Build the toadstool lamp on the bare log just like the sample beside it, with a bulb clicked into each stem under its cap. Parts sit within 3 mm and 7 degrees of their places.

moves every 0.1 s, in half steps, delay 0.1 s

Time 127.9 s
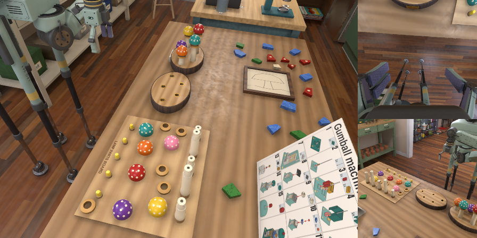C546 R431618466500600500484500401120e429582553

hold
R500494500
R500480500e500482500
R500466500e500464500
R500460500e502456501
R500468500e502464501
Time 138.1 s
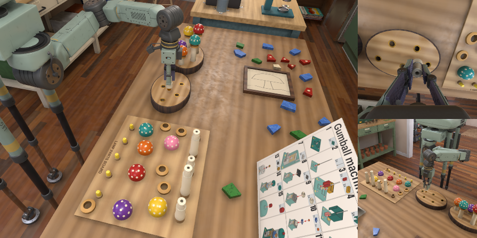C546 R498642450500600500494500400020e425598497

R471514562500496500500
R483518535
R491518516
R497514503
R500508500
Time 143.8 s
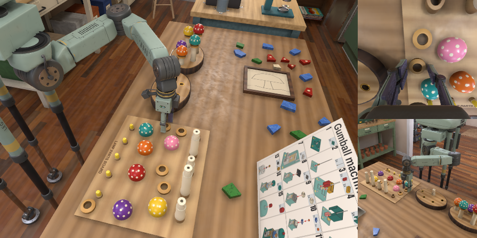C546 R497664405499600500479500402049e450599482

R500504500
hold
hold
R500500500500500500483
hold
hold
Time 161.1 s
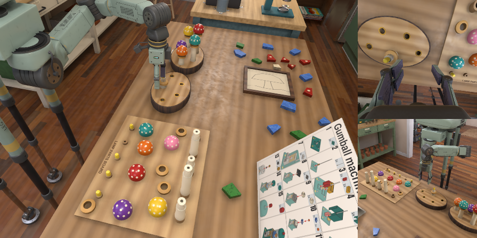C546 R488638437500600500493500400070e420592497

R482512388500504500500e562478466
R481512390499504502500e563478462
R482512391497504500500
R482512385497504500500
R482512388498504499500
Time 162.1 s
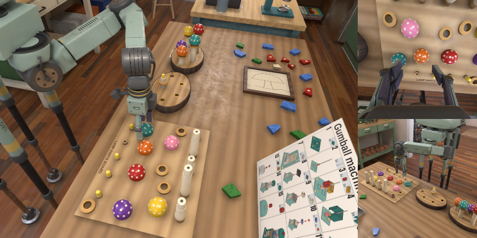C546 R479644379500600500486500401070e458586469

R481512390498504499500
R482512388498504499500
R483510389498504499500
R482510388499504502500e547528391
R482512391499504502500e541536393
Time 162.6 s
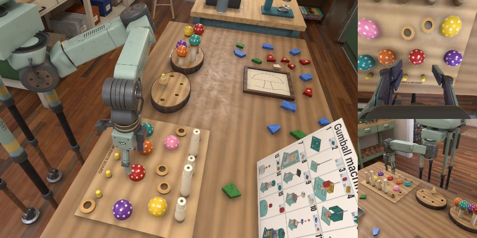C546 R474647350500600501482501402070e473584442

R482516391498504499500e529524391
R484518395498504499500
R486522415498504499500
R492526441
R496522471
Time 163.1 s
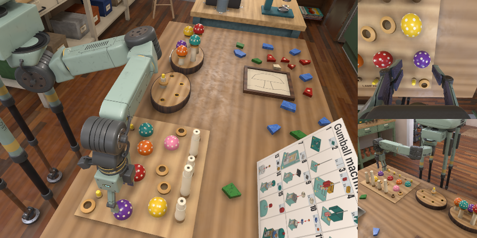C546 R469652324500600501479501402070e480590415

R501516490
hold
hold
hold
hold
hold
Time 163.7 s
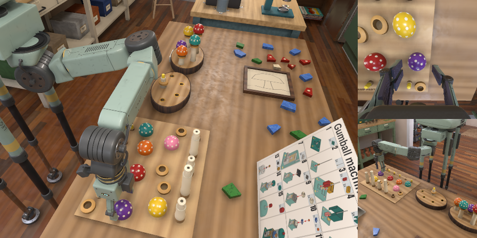C546 R469654322500600500479500402070e480591411

R499528502500500500493
R499552502
R500556503
R500542500
R500522500
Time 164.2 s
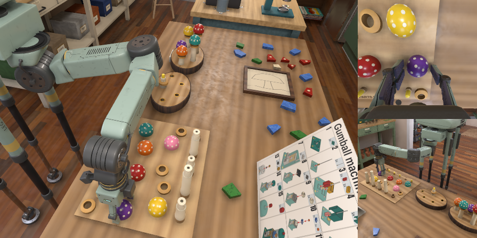C546 R469663322500600500479500402063e481595411

R500508500
hold
hold
R500500500500500500485
hold
hold
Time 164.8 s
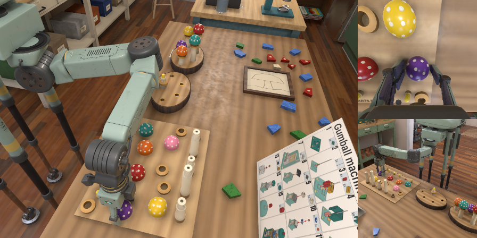C546 R469665322500600500479500402062e481596411

hold
hold
hold
R500498500
R500492500
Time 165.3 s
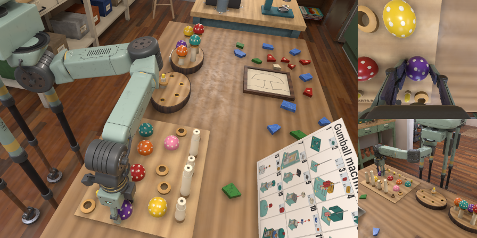C546 R469665322500600500479500402054e481596411

R500482503
R502460513
R504444529500498500500
R509442560
R515450591500496500500
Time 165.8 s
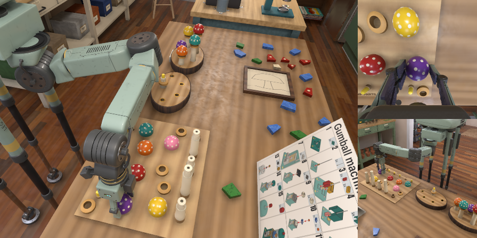C546 R470658325500600500479500402054e480593415

R518464606
R520476613502496501500
R518484612502496501500
R518486615502496501500
R520486613502496501500
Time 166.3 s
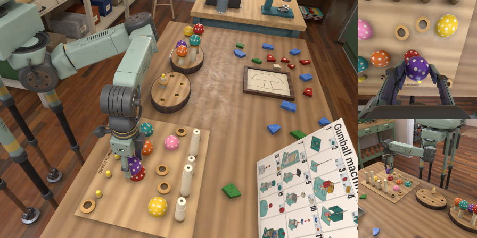C546 R474649352500600499482499402054e474589442

R520486613502496501500
R518488612502496501500
R518488615502496501500
R518486615502496501500
R520486613503494500500
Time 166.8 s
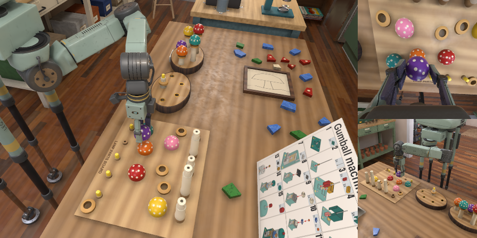C546 R479645384500600499486499401054e456593474

R520486613
R520486616500496500500
R520486613500496500500e420508558
R521486615502496501500e409474549
R520484616503496500500e414476540
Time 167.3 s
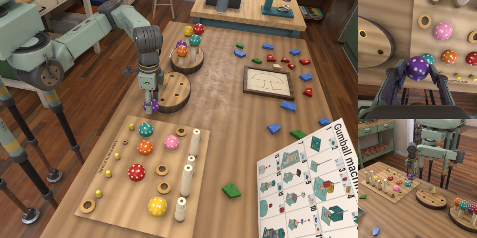C546 R484641411500600499490499401054e440596489

R520484616501496498500e423496535
R518488612500496500500e440514528
R520488613502494501500e438492521
R518488612e440474512
R518492609503496500500e450482510
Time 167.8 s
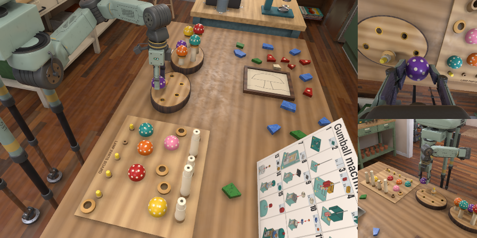C546 R489638441499600499494499400054e420594497

R515504588e465502510
R513514566501498498500
R506516534
R502512513
R500506500
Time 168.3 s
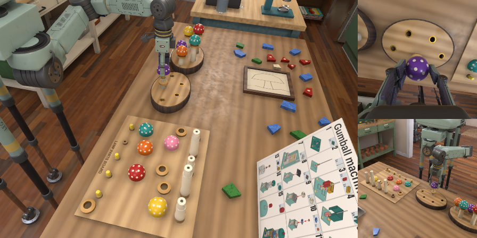C546 R492639461500600500496500400054e412594499

hold
hold
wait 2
R501514498
R501528498
R501536498
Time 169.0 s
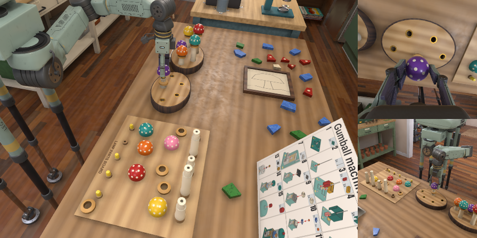C546 R492640461500600500496500400054e412594500

R498532499
R498528499
R500520500
R500512500
hold
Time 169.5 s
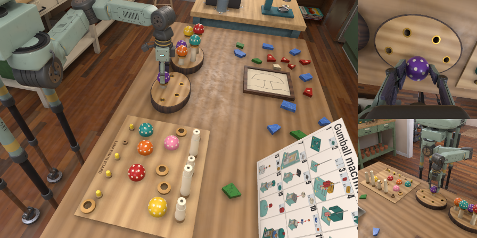C546 R492648461500600500496500400054e412598500

hold
R500500500
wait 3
R500500500500500500512
hold
hold
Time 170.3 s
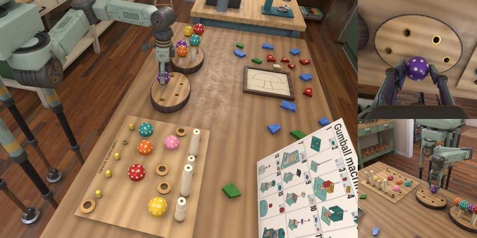C546 R492648461500600500496500400057e412598500

hold
hold
hold
R500476500500500500470
R501452496
R505430478
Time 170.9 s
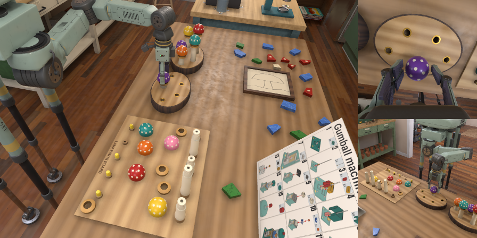C546 R492647461500600500496500400066e412598500

R512428455500502500500
R519440425500504500500
R523462404499504502500
R526480394499504502500
R528488390500506500500
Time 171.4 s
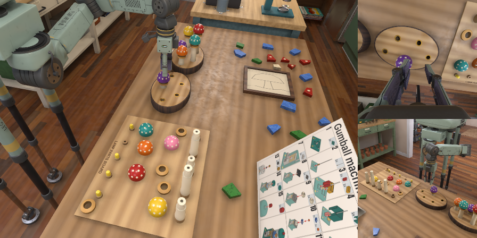C546 R496632447500600500494500400036e421589495

R527492387500506500500e576474454
R526494391500504500500
R526494391500504500500
R526494391498506499500
R527492387498506499500
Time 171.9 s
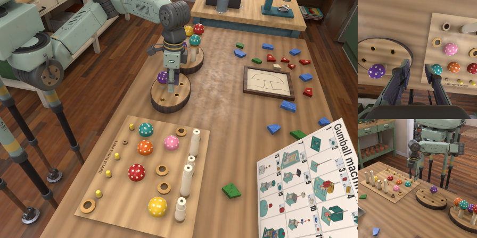C546 R503629418499600501489501401036e441582482

R528492390498504499500
R526494391498504499500
R526494391498504499500
R526494391500506500500e555486413
R528494390
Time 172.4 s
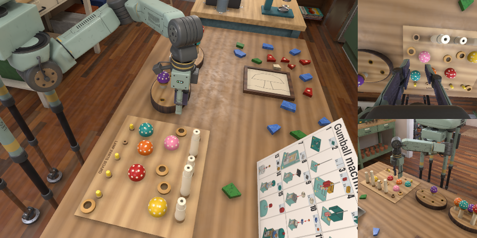C546 R510627389500600500485500401036e460580463

R526498391498504499500
R528508390498506499500
R524532403
R521554416498504499500
R514564446498504499500
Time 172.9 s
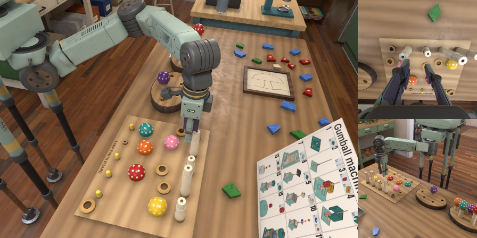C546 R516629361499600500480500402036e472580438

R508562472
R502544494
R500524500
hold
hold
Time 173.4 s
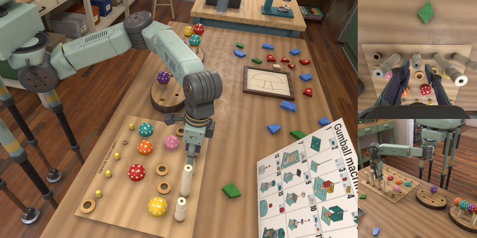C546 R518641354499600500479500402036e476586433

hold
hold
hold
R500522503500500500493
R502542504
R502546504
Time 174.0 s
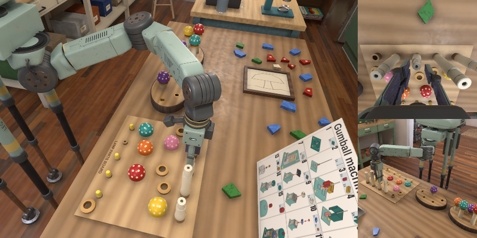C546 R518644354500600500479500402032e476587434

R502532501
R500518500
hold
hold
hold
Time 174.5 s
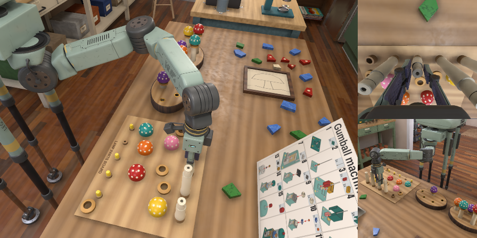C546 R519650354499600500479500402029e477591434

R499498502500500500484
hold
R500500500
hold
hold
hold
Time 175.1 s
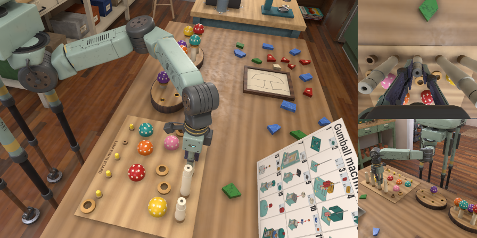C546 R518650354500600500479500402020e477590435

R500500500500500500492
hold
R500488500
R500466500
R487452515
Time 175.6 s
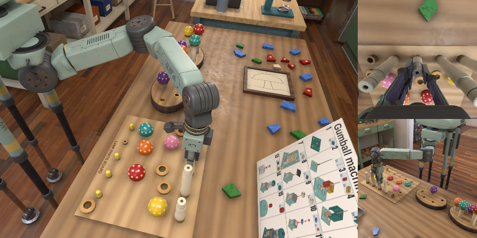C546 R518649354499600500479500402020e477590435

R462456539500498500500
R440468562500496500500
R428482573500494500500e456472586
R426492579502494501500e458496590
R426494582502494501500e460520591
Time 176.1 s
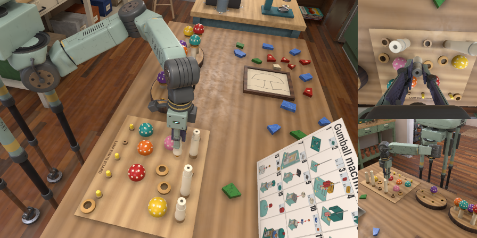C546 R506640367501600500482500402020e470583448

R428496588500494503500
R437496593500494503500
R449496598500494503500
R459496604500494503500
R475496607502494501500
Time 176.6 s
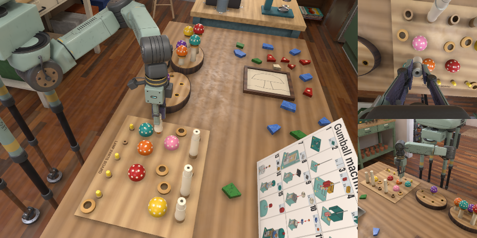C546 R489639393500600499488499401020e452587476

R487494612502494501500e415500570
R501496611502494501500e417498558
R511496611502494501500e423506551
R517498611500494500500e435520542
R518500606500494500500e442518535
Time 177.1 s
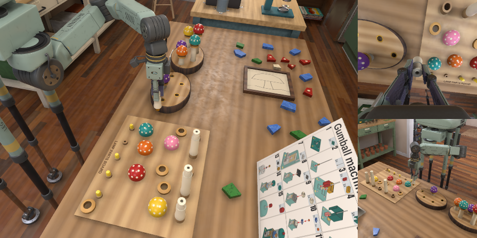C546 R489638419500600500492500400020e435588489

R517508595
R512516576502496501500
R508518546
R504516519
R502510504501500498500
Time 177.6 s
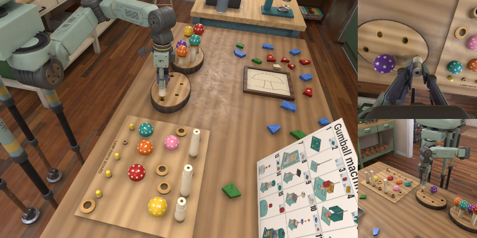C546 R492640438499600500496500400020e424593496

R501504498
hold
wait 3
R498508499
R497516497
R497526497
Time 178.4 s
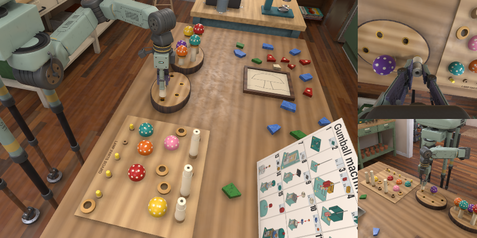C546 R492642438500600500496500400020e424594496

R498528499
R500526500
R500518500
hold
hold
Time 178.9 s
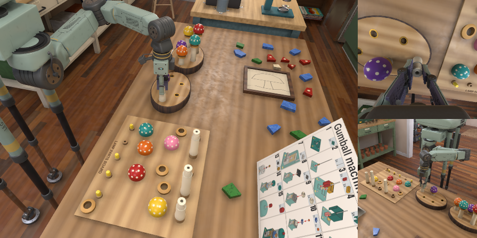C546 R492648438500600500496500400020e424597497

R500502500
hold
R500502500500500500510
R500502500500500500509
hold
hold
